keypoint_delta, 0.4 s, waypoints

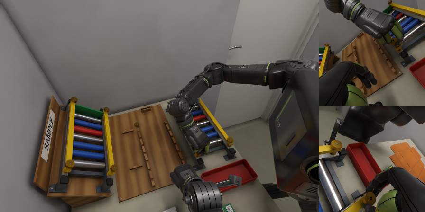R 124 675 422, -2 100 1, 73 2 -68, 19, tips 15 31 124, 24 65 125, 6 65 125, -10 43 56, -22 42 51. L 57 632 250, 0 100 1, 30 1 -95, 35, tips 15 -22 124, 24 -72 125, 6 -72 125, -10 -40 66, -21 -39 59. Base. Camera 782, -5 70 72, 100 6 0

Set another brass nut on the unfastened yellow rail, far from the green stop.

R499502500511500491489500511t502518495i499491497m501492497r500500500l500500500 L500500500499500505501500496t500500500i500500500r500500500l500500500 B500500500
